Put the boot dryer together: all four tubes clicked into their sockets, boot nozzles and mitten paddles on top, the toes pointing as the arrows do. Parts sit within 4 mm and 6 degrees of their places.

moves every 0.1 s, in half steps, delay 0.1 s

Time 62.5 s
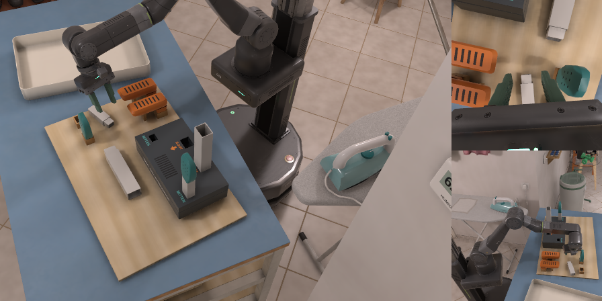C553 R420790511526594477434500425046e483702560

R453548551
R473548531
R489546513
R499528504
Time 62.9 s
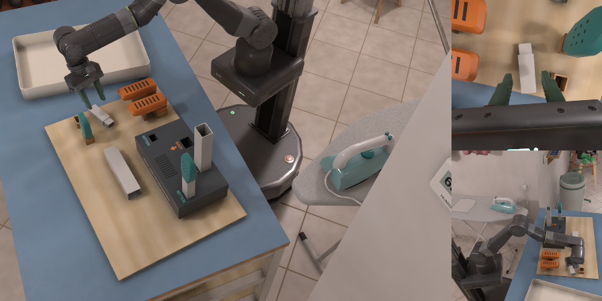C553 R411802520526594477434500425046e476708562

hold
hold
hold
hold
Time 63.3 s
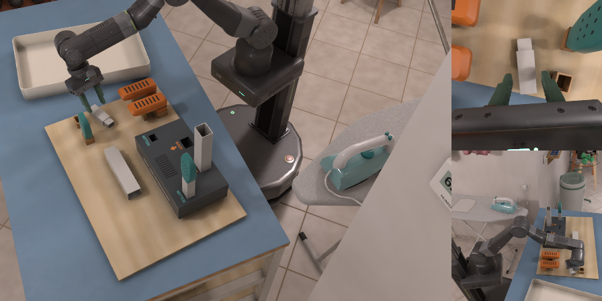C553 R411803520526594477433500425046e475708562

R504498499
R505498498
hold
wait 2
R504512501499498502500
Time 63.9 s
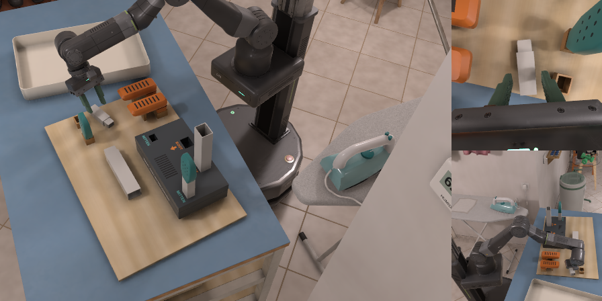C553 R411803520526594477433500425046e476708561

R504524499
R505530498
R506530496
R508526496
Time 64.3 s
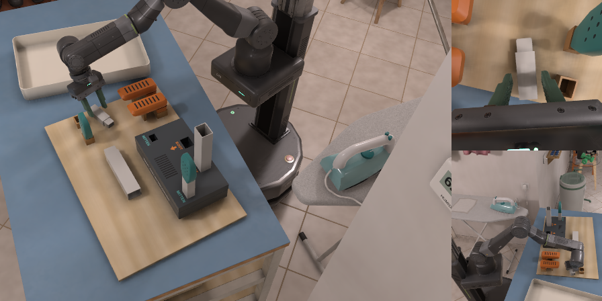C553 R412810519526594477434500425046e474710560

R505522498
R504514499
R503508499
hold
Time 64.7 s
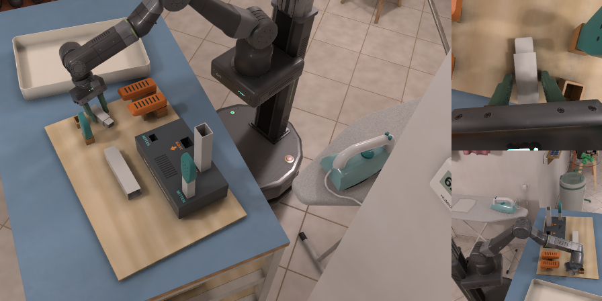C553 R412814519525594477434500425046e474712559

hold
R502498501500500500460
R502498501500500500460
R502498501500500500460
hold
R502498501500500500460
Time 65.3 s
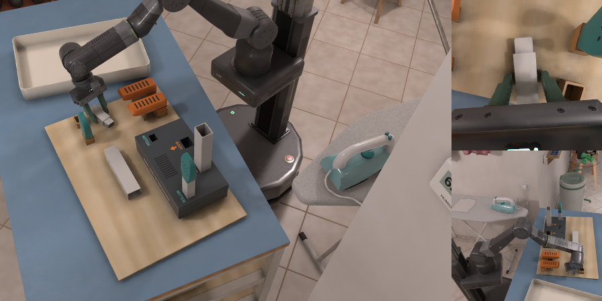C553 R412814518526594477434500425032e473712559

R502498501500500500490
R502494501500500500490
R502470501501498503490
R504446501504494506500
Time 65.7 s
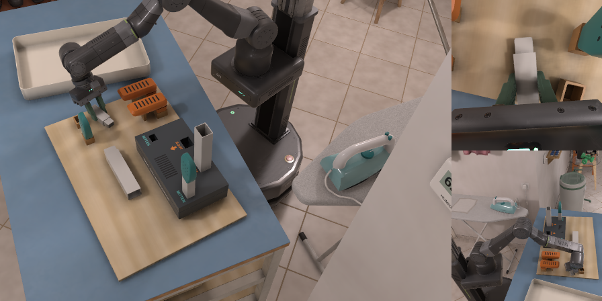C553 R412813519526594478434500425031e474711560

R506436502510486514500
R506436500514480520500
R506440500516478522500
R506444500515478524500
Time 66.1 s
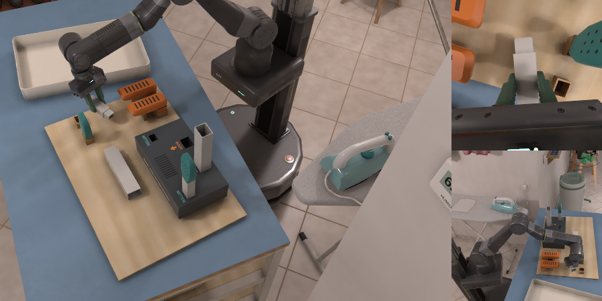C553 R413799519517598488444499417031e483703559

R507446498515478524500
R510450495514478526500
R517456493512476527500
R523460489511476525500
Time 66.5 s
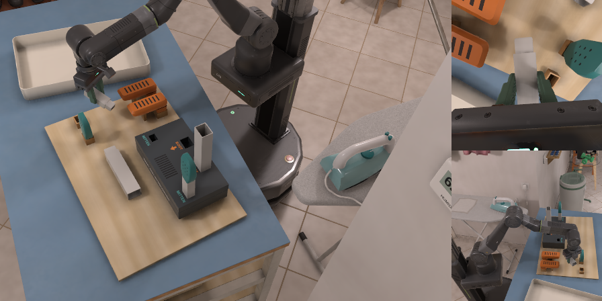C553 R415787518496600501461499408031e494695559

R529466484510478527500
R532474481509478529500
R532480479507478528500
R532484479505478527500
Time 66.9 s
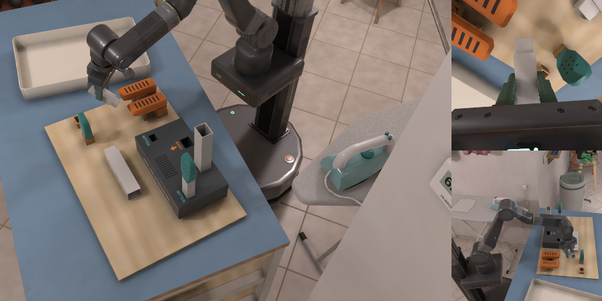C553 R421781513475597505478500402031e505688560

R533488478505478527500
R535490478503478528500
R536492476501478528500
R536492476501478528500
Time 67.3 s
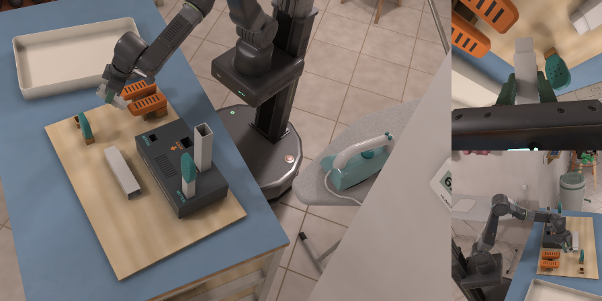C553 R428779509456590503493500400031e515683561

R536494476501478528500
R536494476498478529500
R536492474497476528500
R537494473495476528500
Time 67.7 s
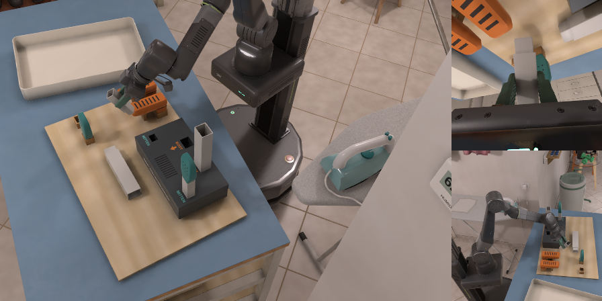C553 R435778503438578494510500400031e522680564

R537494473495478528500
R541492472493478527500
R542492470493476527500
R544494471491476526500
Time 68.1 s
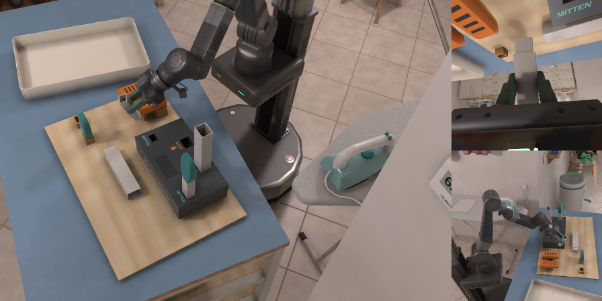C553 R444777496425563479527500404031e524679565

R545496469489476526500
R545496467489476526500
R545498469487478525500
R542504470488480521500
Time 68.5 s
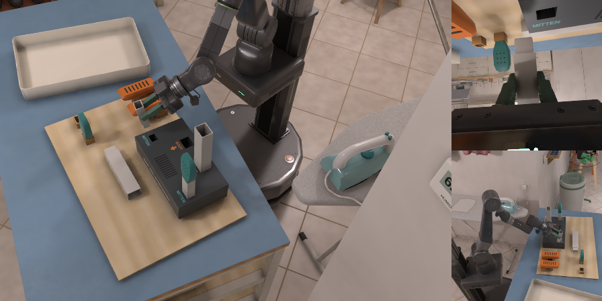C553 R456777488420543459545500411031e523680564

R531516479490486516500
R517524489494490511500
R508516496496494505500
R502504501
